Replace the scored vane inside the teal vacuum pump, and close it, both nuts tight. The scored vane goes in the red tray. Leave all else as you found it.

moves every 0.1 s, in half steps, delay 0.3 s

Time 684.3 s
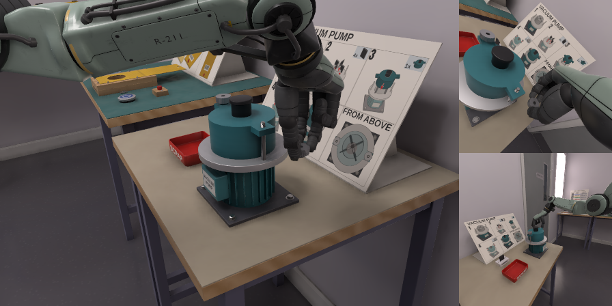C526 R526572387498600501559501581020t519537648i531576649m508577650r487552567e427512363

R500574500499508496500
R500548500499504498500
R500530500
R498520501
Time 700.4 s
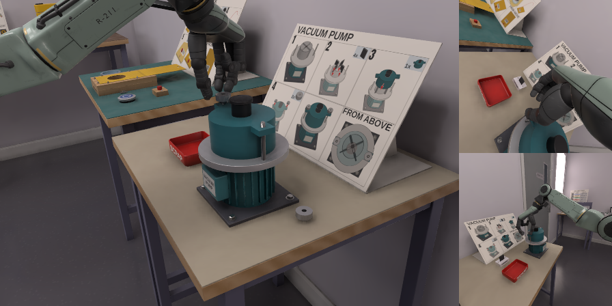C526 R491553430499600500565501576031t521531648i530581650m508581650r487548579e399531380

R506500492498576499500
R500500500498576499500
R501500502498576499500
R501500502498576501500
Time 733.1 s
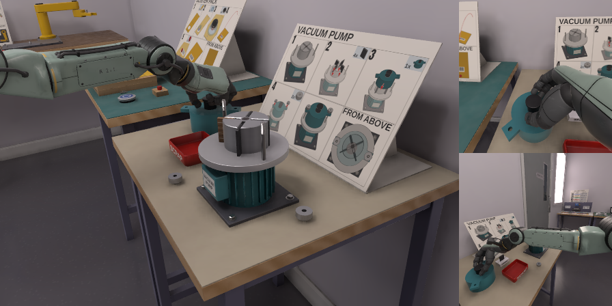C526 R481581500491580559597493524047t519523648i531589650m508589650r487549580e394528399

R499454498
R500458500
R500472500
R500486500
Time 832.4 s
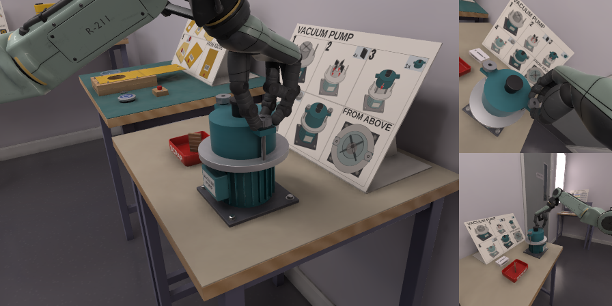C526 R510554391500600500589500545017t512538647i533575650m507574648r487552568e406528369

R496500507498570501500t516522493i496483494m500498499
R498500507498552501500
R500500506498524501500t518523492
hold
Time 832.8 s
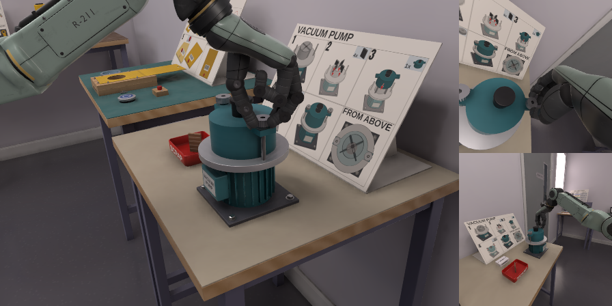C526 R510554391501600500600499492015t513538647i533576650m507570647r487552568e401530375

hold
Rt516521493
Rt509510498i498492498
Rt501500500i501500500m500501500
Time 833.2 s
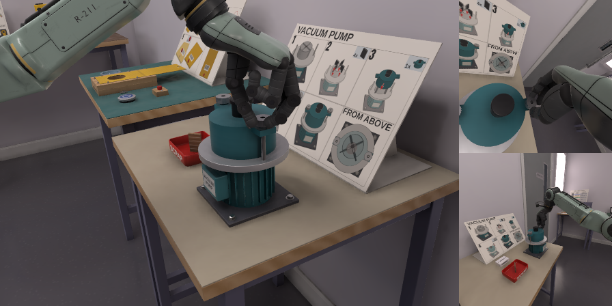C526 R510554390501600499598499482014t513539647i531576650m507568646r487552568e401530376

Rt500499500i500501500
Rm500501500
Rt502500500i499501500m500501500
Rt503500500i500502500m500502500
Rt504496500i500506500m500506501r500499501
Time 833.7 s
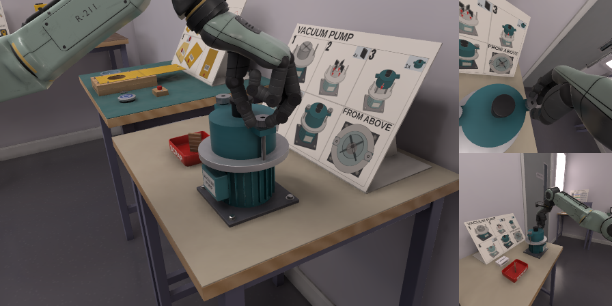C526 R510554391501600499598499481018t510537647i532577651m507570646r487552568e401530376

Rt508493501m501512502r500498505
Rt509493501m501513503r500499506
Rm501507502r500499506
Rt502499500i499500499r500499506
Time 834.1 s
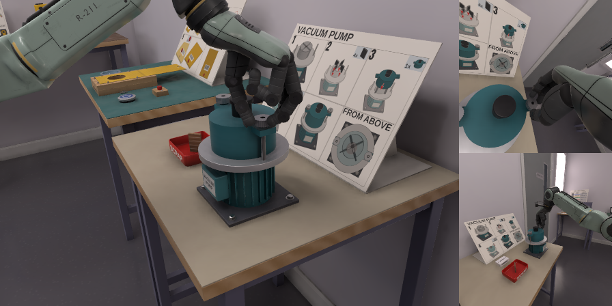C526 R510554391501600499598499482027t514532648i531582651m507576648r487551569e402530376

Rt500501500m500499500r500498505
Rr500499504
hold
hold
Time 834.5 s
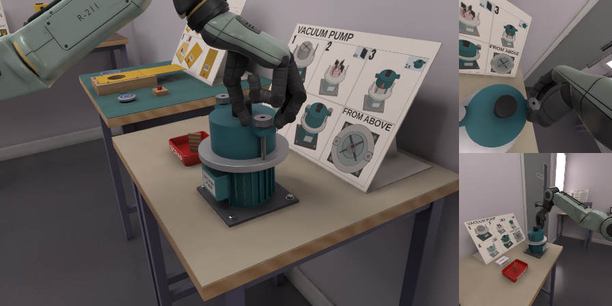C526 R510554392501600499598499482035t520529648i531583650m508583649r487549577e402530376

R500488500t500497500i500503500m500503500r500500501
R498474501t500493500i500507500m500507500
R496456499503506495500t500490500i500510500m500510500
R491442498503514489500t500489500i500511500m500511500
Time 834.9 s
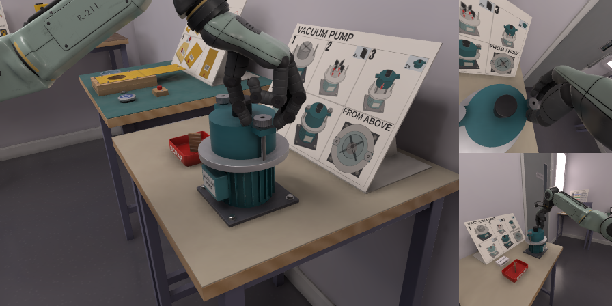C526 R510553392500600499598499482035t520529648i531583650m508583649r487549579e402530376

R480430497506526477500t500489500i500511500m500511500
R468428497509536468500t500491500i500508500m500508500
R457438496514542463500
R454452492516544462500
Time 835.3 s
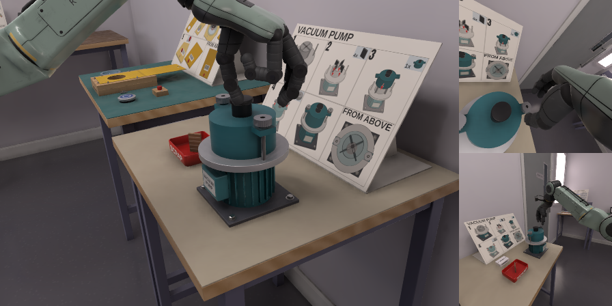C526 R508541391510599502595491471060t520517648i531596650m508596650r487549580e400531377

R452466493519542465500
R455478494522536467500
R465488494517528474500
R478496496512518484500
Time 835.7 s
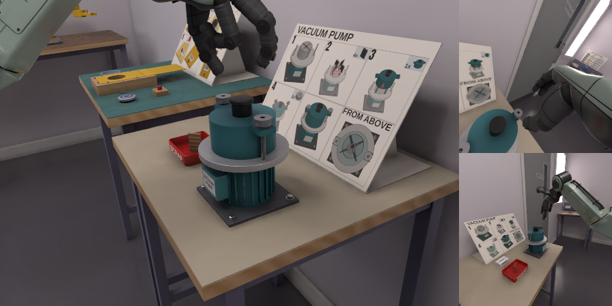C526 R500529390539592506575472440070t520512648i531600650m508601649r487549580e386536377

R489500499
R498502501
R502502499500500500500
hold
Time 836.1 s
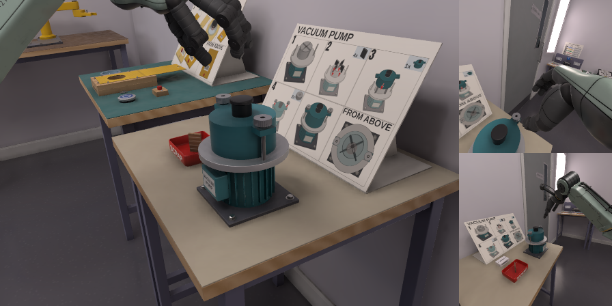C526 R495527389553585508561469427070t520511648i531600650m508601649r487549580e378538376

hold
hold
hold
hold
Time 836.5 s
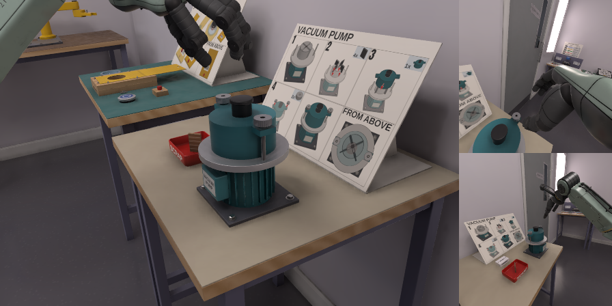C526 R495527389553585508561469427070t520511648i531600650m508601649r487549580e378538376

hold
hold
hold
hold
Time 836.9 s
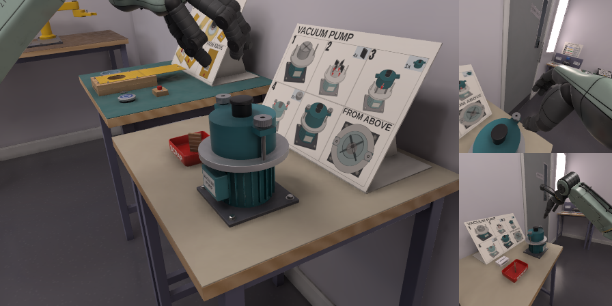C526 R495527389552585508561469427070t520511648i531600650m508601649r487549580e378538376

hold
hold
hold
hold
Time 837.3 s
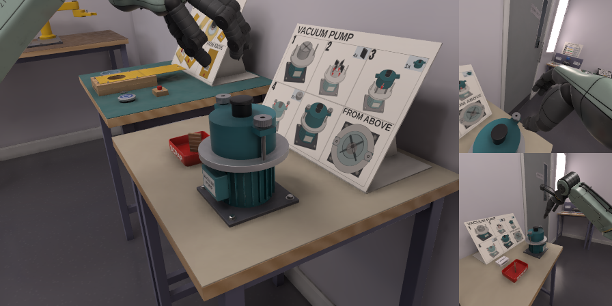C526 R495527389553585508561469427070t520511648i531600650m508601649r487549580e378538376

done
